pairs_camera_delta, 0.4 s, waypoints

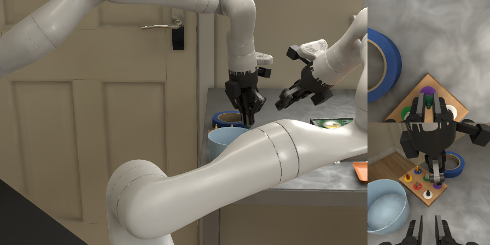R 250 -51 1467, -48 44 76, 75 -25 62, 16. L 172 -16 1618, 14 88 46, 67 26 -70, 9. Camera 633, -1 -93 -36

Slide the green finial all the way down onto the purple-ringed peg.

R: position x=+0 y=+0 z=+0 | L: position x=+0 y=+10 z=+4 grip=-3
